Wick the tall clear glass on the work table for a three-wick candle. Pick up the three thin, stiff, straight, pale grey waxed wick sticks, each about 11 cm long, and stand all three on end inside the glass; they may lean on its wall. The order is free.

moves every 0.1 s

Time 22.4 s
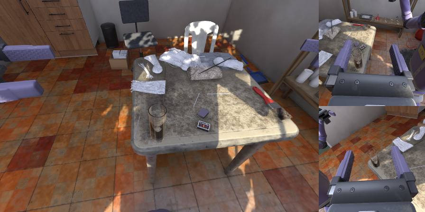C549 R555528305414507550550512586068e587570250 L461528294596507527526506404068e412571250

R500499499500500500492 L500500499
R501501505499501499500
R502503514498503498483 L499499498
R503509524496505497500
R505516533494507496487
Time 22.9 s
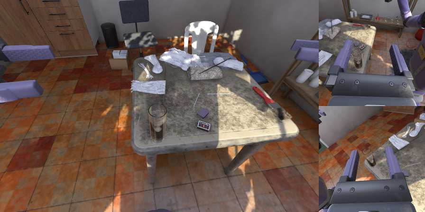C549 R557531313417513554555515582041e588568251 L461528294596507527526506404068e412571250

R506523539492510495500
R506528541491512494489
R507530540490513493500
R507529540490513493500
R508528538491514493500
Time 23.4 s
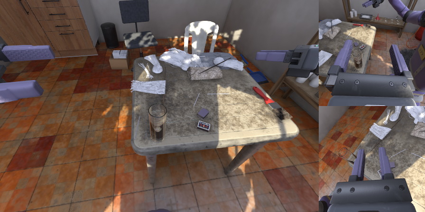C549 R560547336432532566573521565025e591560255 L461528294596507527526506404068e412570250

R509525536491515493500
R509522534492516494500
R510520532493516494500
R510517530493516493500
R509515529493516493500
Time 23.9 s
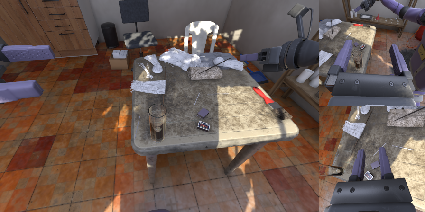C549 R566559355457550575590520538025e589554265 L461528294596507527526506404068e412570249

R509513528494516493500
R509511527494516492500
R509509526494516492500
R510508525495516492500
R510508523495515492500
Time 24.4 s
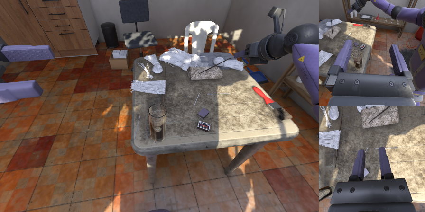C549 R572565370487563576599509509025e579553279 L461528293596507527526506404068e412570249

R509508521495514493500
R507508518496513493500
R505509514497510494500
R502506508499506496500
hold
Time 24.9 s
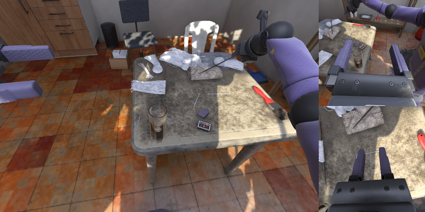C549 R575570379506568573600500492025e569549288 L461528293596507527526506404068e412570249

hold
hold
hold
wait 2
R499498496
R499498495
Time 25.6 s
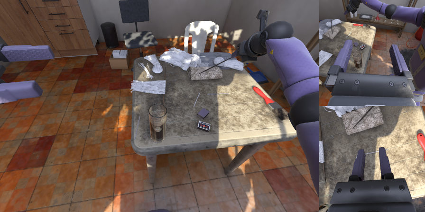C549 R575570378507568573600500491025e569549288 L461528293596507527526506404068e412570249

hold
hold
L500500499
R499502498 L500502499
R499507498e497506503 L500507499e498506500
R499514498e499513503 L500513499e495511499
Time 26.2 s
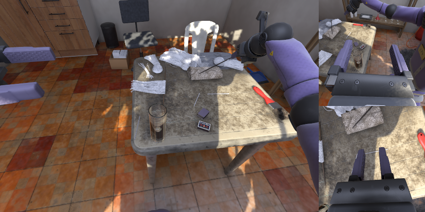C549 R575570378506568573600500491025e569550288 L461528293596507527526506404068e412571248

R500519498e500518503 L499519499e496516499
R500522498500500500500e500520503 L499523499e498520498
R499522498e500520503 L500523499e498520499
R499520498e500520503 L500520499e498519501
R500518498500500500500e500520503 L500519498e498518502
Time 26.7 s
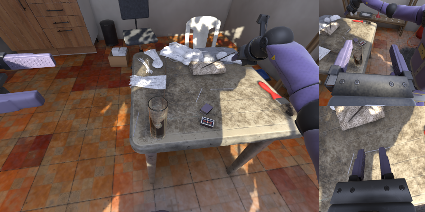C549 R575572376507568573600500491025e571552286 L461530292596507527526506404068e411572245

R500519497e500520503 L500519498e498519502
R499519498e500520503 L500519499e498519502
R500518498e500520504 L499518499e498518502
R500518498e500520503 L499519499499500500500e498519502
R499518498e500519503 L500518498e498518502
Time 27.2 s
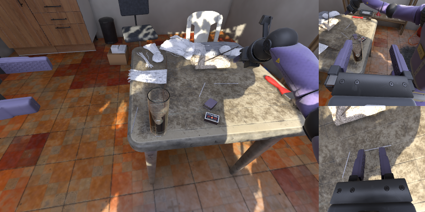C549 R576572373507569573600500491025e574551283 L461530289596507527526505404068e410570241

R499518498e500519504 L500518498e498519502
R500518498e500520504 L500519498e498519502
R500518498e500521504 L500518499e498519503
R499518498e500520504 L500518499e498519503
R500518498e500520503 L500519498e498520502
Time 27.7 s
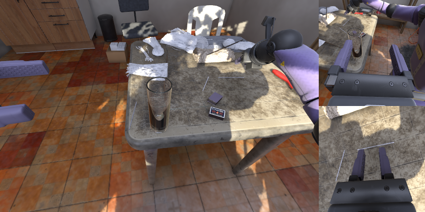C549 R576572370507569572600500491025e576551280 L462529285596507527526505404068e409569239

R500517498e500520503 L500519498e498520502
R500516498e500520504 L500517498501500500500e497518503
R500511498e501519504 L500512498e496515504
R500505498e500512504 L500506497e496509504
Le498503502
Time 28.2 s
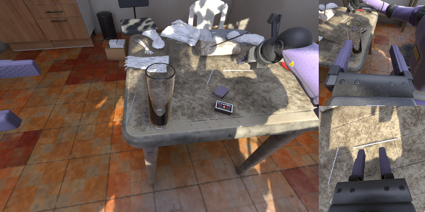C549 R577568366507568573600500491025e579550277 L463526282596507527527506404068e407567236

R499499498
hold
hold
hold
R500502508501500500488
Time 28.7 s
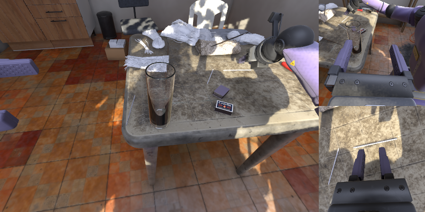C549 R576568366507568573600500491025e579550277 L463526282596507527526506404068e407567236

R501506517501500500475
R501514521
R500520520
R500520513
R500517505
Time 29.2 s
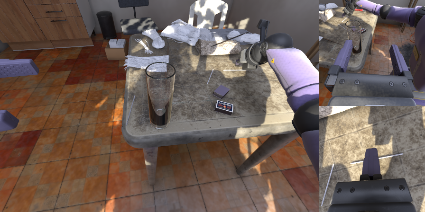C549 R577577377506568573600500492000e568549286 L463526281596507527527506404068e407567236

R500513500
R499510497
R499505493500501501500
R500501489
R501501484500500500500
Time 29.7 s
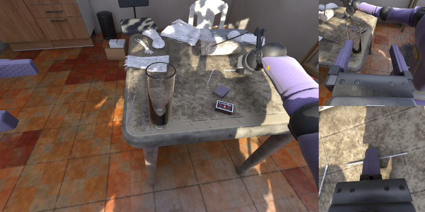C549 R577581376506568574600501491000e569552284 L463526281596507527526506404068e407567236

R501501480
R500501479
R500501479 L500500499
R501502479
R500502479
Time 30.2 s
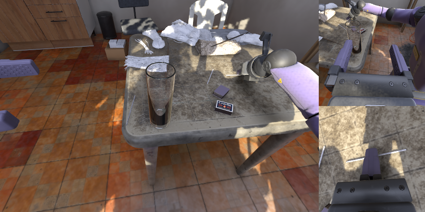C549 R577581366507567574600500491000e580555275 L463526282596507527526506404068e408567236

R500502479
R501503480
R501503481
R500501483
R500502486
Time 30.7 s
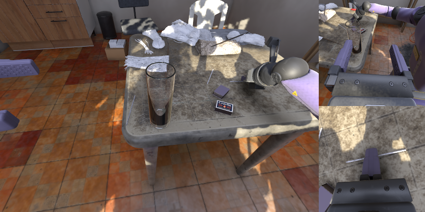C549 R577581356506567574600500491000e587554266 L463526282596507527526506404068e407567236

R501500490
R500493494
R500484499
R500478503
R499477503
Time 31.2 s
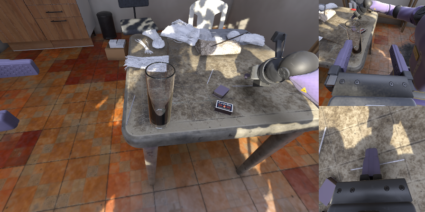C549 R577575355506568573600500491000e587552266 L463526282596507527526506404068e407567236

R500484501
R500494500
hold
hold
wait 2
R500499499
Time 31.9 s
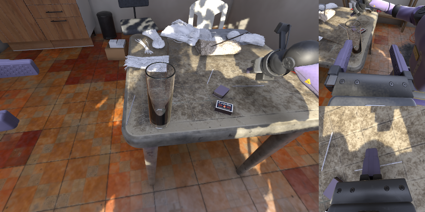C549 R577572356506568573600500491000e587551267 L463526282596507527526506404068e407567236

R501499500
hold
hold
hold
R499499498499504500510
R498499498499508500508
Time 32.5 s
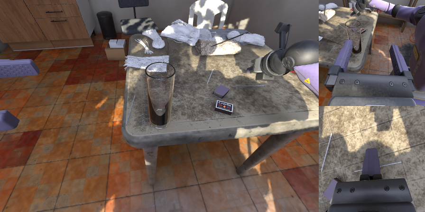C549 R577572356508568572599500489000e586552268 L463526282596507527526506404068e407567236

R497498499498511500500
R497498499498514501510
R496497499498517501500
R496497500497518501508
R495498501497518501500
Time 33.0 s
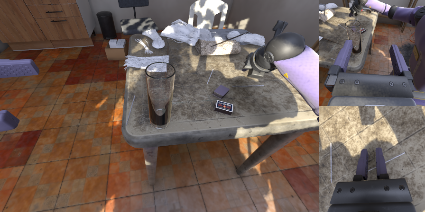C549 R576571356526572565592501461014e581553275 L463526282596507527526506404068e407567236

R494499501498518501504
R494498500498518500500
R493498500498518501505e480492518
R493498499499518501500e483487516
R493498498499518501500e482487515
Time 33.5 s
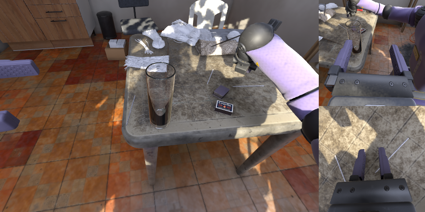C549 R573570357543575551576501435023e572550283 L463527282596507527527506404068e408568236

R492498498499518501500e479487515
R491498497500518500500e478487515
R491498494500518499500e478488514
R490498492500518499500e478488512
R489498490501518499500e478488511
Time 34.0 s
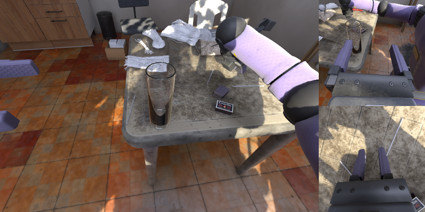C549 R567570356559575530545500411023e562543290 L463526282596507527526506404068e408567236

R489497487501518498500e479490508
R489498484501517498500e482493507
R489500482501516498500e485496505
R491502485500513498500e485498504
R494504488500510498500e487499504
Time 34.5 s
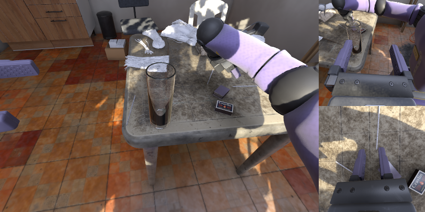C549 R562569349568572513518501402023e555539293 L463527282596507527526506404068e408567236

R497503492e492499503
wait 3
R501500498500500500500
hold
hold
R501500498
hold
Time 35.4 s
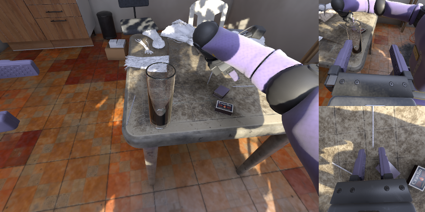C549 R561571347570571508511501401023e554539293 L463527282596507527526506404068e408568236

hold
hold
R507506498
R513512499500501500495e500502501
R513515500e499501500
R511516499500500500494e499503500
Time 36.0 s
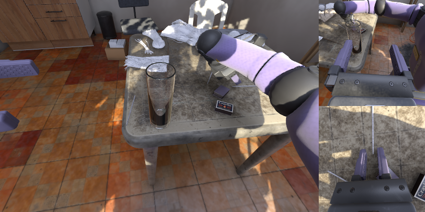C549 R565577348571570508510500401017e556540293 L463527282596507527526506404068e408568236

R508514498
R505510498
R503507499
R502506498
R501503498
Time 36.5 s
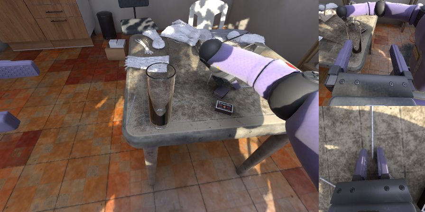C549 R567581348571570508511500401017e556542292 L463527282596507527526506404068e408568236

hold
R501502498499500501483
hold
hold
hold
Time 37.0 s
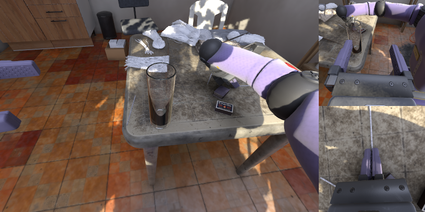C549 R567581348570571508511500401002e556542293 L463527282596507527526506404068e408568236

hold
hold
R501492497
R501480497500500501500
R499472497501500506500
R496470495501500511500
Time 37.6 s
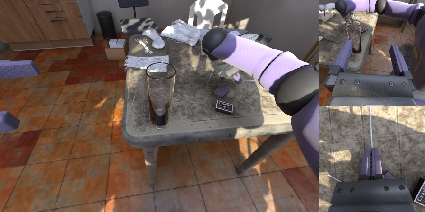C549 R567574348567573508511501401002e558538292 L463527282596507527526506404068e408568236

R492473493501500515500
R489478492501500517500
R485482491501499518500
R482484490500499519500
R480483489500499519500e506487495
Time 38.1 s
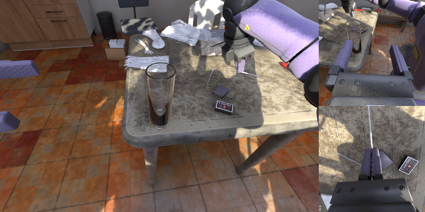C549 R560562344540591510511506401002e564532289 L463527282596507527526506404068e408568236

R479482489500499518500e505484495
R477481488500499519500e504486496
R475480487500499519500e503486495 Le500500501
R474477486500498519500e503486495
R474475486499498519500
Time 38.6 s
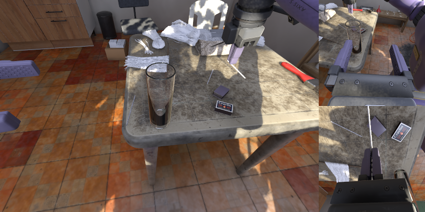C549 R547551338507599512511511401002e568523285 L463527282596507527526506404068e408568236

R473474485498499519500
R473473484498499519500e500491496
R473472483498498519500e500489496
R473470483498498519500e497493500
R473469482497498519500e496496501
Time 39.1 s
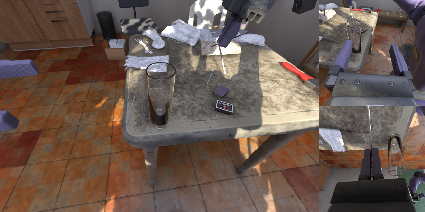C549 R532536330471595509510512401002e569518283 L463527282596507527526506404068e408568236

R473469481496498519500
R473468480496499519500
R473468479495498519500
R474469479494497518500
R474470479494498518500
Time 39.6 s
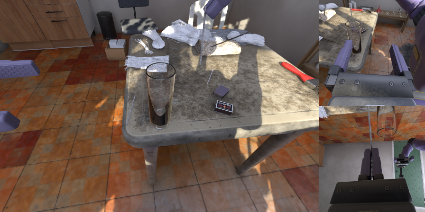C549 R517518320440580500510508401002e568516283 L463527282596507527526506404068e408568236

R474474479494498518500
R475479479493497516500
R479488483494497513500
R485496487495498510500
R492499492497499506500
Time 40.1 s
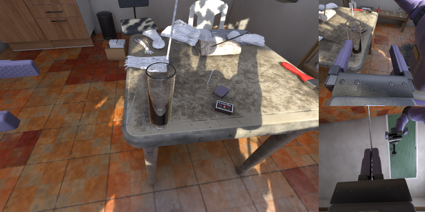C549 R505509311423563491513501401002e569518284 L463527282596507527526506404068e408568236

hold
hold
hold
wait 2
R500500500
R499500500
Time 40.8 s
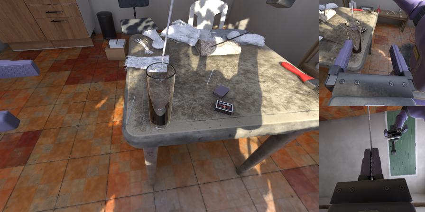C549 R504509310421560489514500401002e569519284 L463527282596507527526506404068e408568236

hold
hold
hold
R499509498501500497500
R496519498501500495500
R495526498501500493500
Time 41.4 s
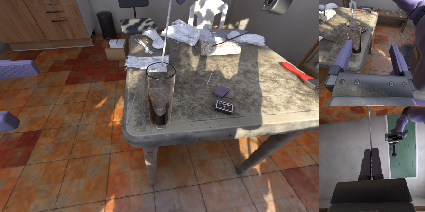C549 R503514310423563490513500401002e569520284 L463527282596507527526506404068e408568236

R494529498501500492500
R494531497501500491500
R495530497502500490500
R496526498502500491500
R497519499501500492500
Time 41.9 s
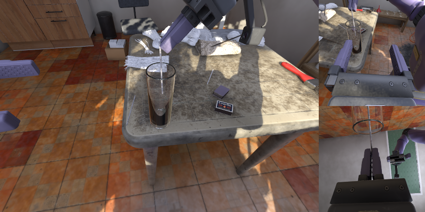C549 R499530309435576491513500401002e569523285 L463527282596507527526506404068e408568236

R498510499
R500503498
hold
hold
hold
hold
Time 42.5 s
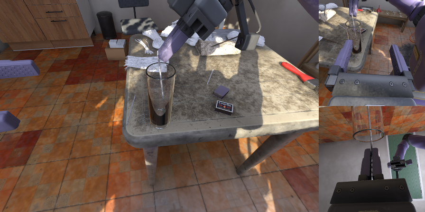C549 R499533309438578492513500401002e568524286 L463527282596507527526506404068e408568236

R498506500501499496500
R495514501501499493500
R495517500501500492500
R497517499502500492500
R499515498502500493500
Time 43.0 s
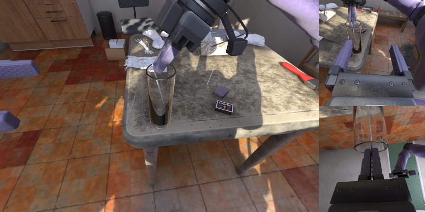C549 R497540310448585493514500401002e565524287 L463527282596507527526506404068e408568236

R500514498501500494500
R500513499501500495500
R500511499501500496510
R500506499500500498507
hold
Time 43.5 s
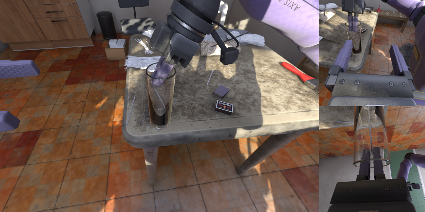C549 R496547310455589494514500401006e564524288 L463527282596507527526506404068e408568236

hold
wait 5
R501499498
hold
R501499499
hold
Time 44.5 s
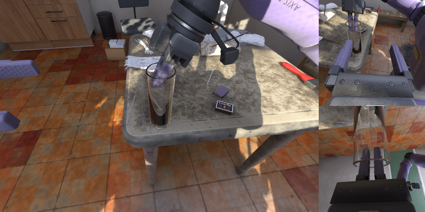C549 R496547310455589493514500401007e564524288 L463527282596507527526506404068e408568236

R501498499
R502490499500500503500
R503481499500501507500
R504474500499501511500
R505470500498499511500
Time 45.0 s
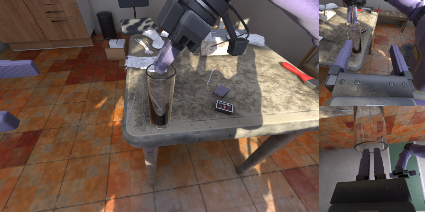C549 R497537310445583493514500401007e566524287 L463527282596507527526506404068e408568236

R508474501501496504500
R510481504505494496505
R511492508507492488500
R511503511509490483508
R512510512510490482500
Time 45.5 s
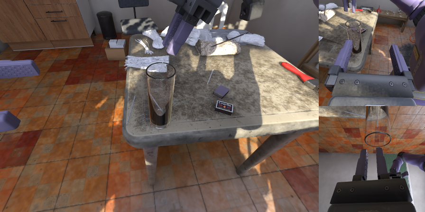C549 R503532315461592495529507405015e561518287 L463527282596507527527506404068e408568236

R514513513510490482500
R515514514511490482500
R516515515511490482505e492493500
R517516515511491482500e494492499
R518517516512491482503e496494499
